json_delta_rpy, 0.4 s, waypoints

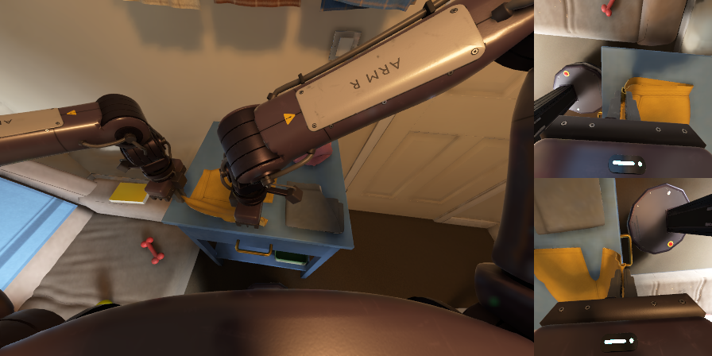R 323 29 134, -1 0 -100, -99 16 1, 4. L 420 263 83, 0 0 -100, 99 -16 0, 7. Base. Camera 129 1 563, 60 -1 -80, -2 -100 0

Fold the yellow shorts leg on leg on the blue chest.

{"right": {"position": {"x": 36.4, "y": -8.2, "z": 16.3}, "rotation": {"roll": -0.1, "pitch": -0.3, "yaw": -0.8}, "grip": 0.00}, "left": {"position": {"x": 17.6, "y": -5.9, "z": 13.3}, "rotation": {"roll": -0.2, "pitch": 0.2, "yaw": -0.8}, "grip": 0.00}}
